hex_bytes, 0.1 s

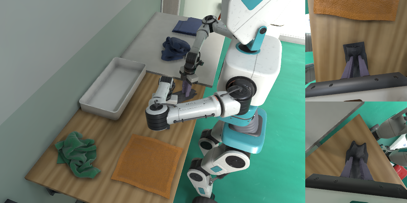R 232 992 1082, -1 100 0, 44 1 -90, 27. L 85 992 869, 0 100 0, -100 0 9, 18. Base. Camera 1788, 2 70 71, 100 -3 0

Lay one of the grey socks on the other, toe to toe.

8048027F67FB819801AC37F88028007FA804800AB1800800800
